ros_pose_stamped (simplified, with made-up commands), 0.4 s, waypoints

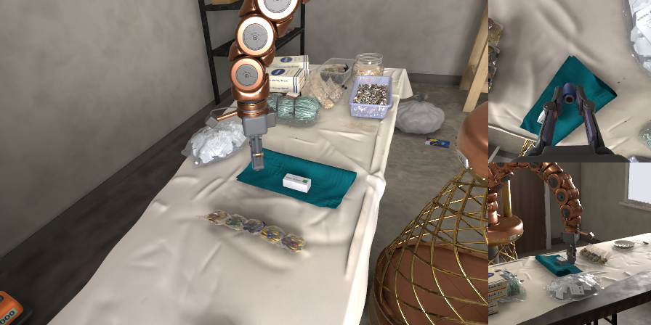R 604 228 55, 0 0 -100, 56 -83 0, 22. Camera 327 738 457, 43 -70 -57, -88 -46 -10
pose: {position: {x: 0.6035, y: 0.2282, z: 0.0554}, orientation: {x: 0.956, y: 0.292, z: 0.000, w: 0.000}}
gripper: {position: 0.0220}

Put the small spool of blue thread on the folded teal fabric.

pose: {position: {x: 0.6026, y: 0.2275, z: 0.0308}, orientation: {x: 0.956, y: 0.292, z: -0.001, w: 0.000}}
gripper: {position: 0.0371}
